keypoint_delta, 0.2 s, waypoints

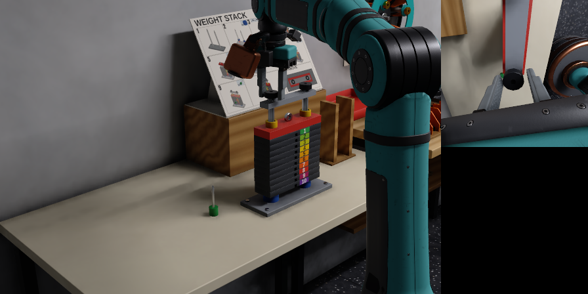R 116 416 1468, 0 100 1, 84 1 -54, 42. Camera 719, -1 35 94, 100 3 0

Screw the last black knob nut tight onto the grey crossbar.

R498501501534500471467499524
